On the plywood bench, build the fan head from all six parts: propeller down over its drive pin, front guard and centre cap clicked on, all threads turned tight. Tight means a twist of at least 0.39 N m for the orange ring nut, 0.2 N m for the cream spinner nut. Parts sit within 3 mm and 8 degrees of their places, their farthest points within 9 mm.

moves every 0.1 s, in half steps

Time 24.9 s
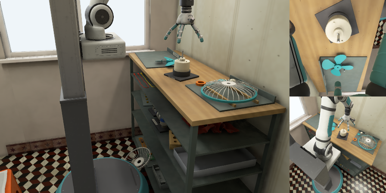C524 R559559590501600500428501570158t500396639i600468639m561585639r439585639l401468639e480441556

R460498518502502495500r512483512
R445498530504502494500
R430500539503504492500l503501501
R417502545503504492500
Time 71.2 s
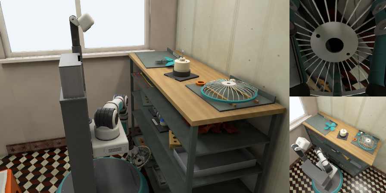C524 R489829663542590511442517580158t500401641i588471645m548564647r449567646l411472645e459674628

R504504500
Rt500504503i498503502m500503499r503501501l502505502
R504504498t500504503i498504502m500504498r505500502l502507502
Rt500505503i498505502m498505498r507501502l503508502
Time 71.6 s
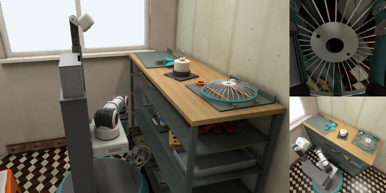C524 R489829663542590512442516579158t500403643i587473646m549566647r450567646l411475646e459674628

Rt500505503i497503502m497505498r507501502l503507502
Ri497499502m496504499
Rt500499500i497495501m495501500l503502501
R503506497498500501500
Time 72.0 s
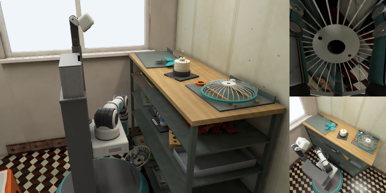C524 R489829663542590513442516580158t500407646i587476647m549569645r452569647l412479647e459674628

hold
R505508496500498500500t500496497i500495498m499496502l498495498
Rt500495496i501493498m500496502l497492498
Rt500495496i501493498m500496502l495492497
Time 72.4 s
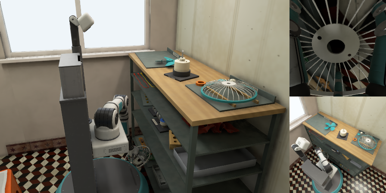C524 R489829663541590514441514579158t500403643i587473646m550566646r453568647l412476647e459674628

Rt500495496m498498502l497493498
Rt500497498i501496499m495499502r503500501l498496499
R504506494497502499500t500509504i499496499m493497501r499499499l500495498
Rt500514507i499497500m491497502l498495498
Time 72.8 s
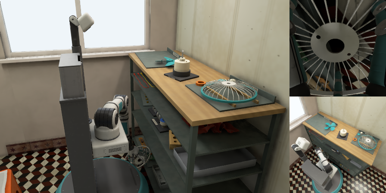C524 R489829663541590515440514579158t500400641i587472645m549564647r452568647l411473646e460674628

Rt500514507m493498502r500498500
Rt500514506m495499501r502499500
Rt500512505i499497500m497499500r503498501
Rt500510504
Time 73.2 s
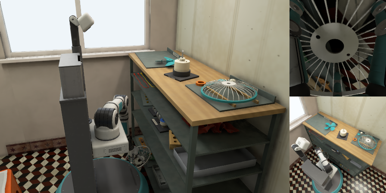C524 R489829663541590514441515579154t500407645i587473646m547564648r450567646l410472645e459674628

Rt500508503i498497500m498499500r504498501
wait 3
Ri499496500
hold
Ri500495499
hold
hold
Rt500504499i492502501m494493500r509490502l504500500
Ri492502502
Ri494501502m495495501l502499500
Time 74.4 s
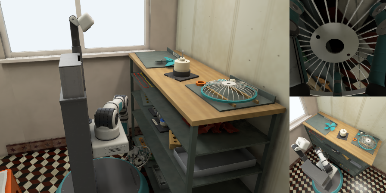C524 R489829663542590514441515579150t500408644i583474646m545560647r451566646l413473645e459675628

Ri499499500m498500500r507492502l498499499
Rt500503500i501499499m499502500r506493502
Ri502498499r506494502l499499499
Rt500503500r505495502
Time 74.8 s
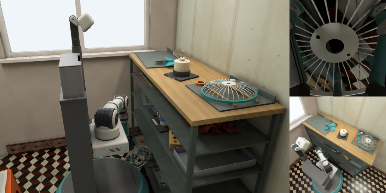C524 R489829663541590515441514579150t500408643i583474645m546561647r451565646l412473645e459675628

hold
hold
Rt500511504i493501501m499502500r503497501l509501502
Rt500512504i492502501l512502502
Rl510501502
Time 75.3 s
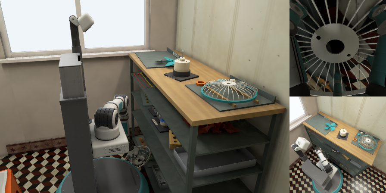C524 R489830663541590515441514579148t500414645i581476645m546562647r451566645l418475645e460675628

Ri492501501l508501501
Rl508500501
Rl508500501
Rt500507501
Rt500508501
Rt500504502i494499502
Rt500508503i488501503m495494501r508491503l511501503
Rt500513503i481503503m491488501r511486503l518503503
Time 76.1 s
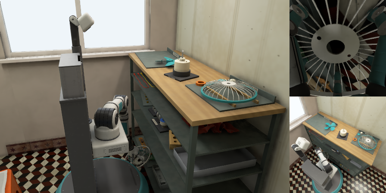C524 R489830663542590515441514579147t500415646i578478646m546563647r451566645l422477646e459675628

Rt500515503i479504503m489486502r513483503l520504503
Rt500515503i482503502l518503502
Rt500515502m492490501r513484502l516503501
Rr512485502
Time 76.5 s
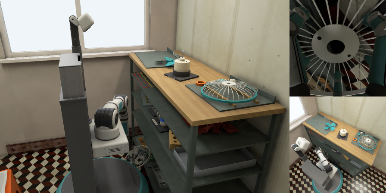C524 R489829663542590515441515579136t500419646i570480647m541557648r454562646l430480647e459675628

hold
Rt500511501i491500501m497495500r507491502l509500501
R501504493t500508501i495498500m499499500r504495502l504499500
R498500492t500507501i497498500m500501500r503497501l503498500
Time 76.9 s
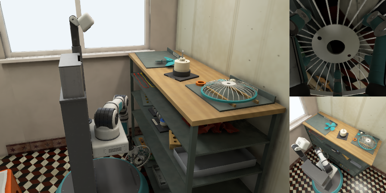C524 R489829663542590515441514579134t500421646i570480647m542557648r455561646l430480647e459674628

R497496493t500506501i498497500m501501500r502498501l502498500
R495488494497502503500t500505501i499497500m501501500r502498501l501497500
R494478496498502505500t500504501m501502500
R492472497499500507500i499497500r501499501l500497500
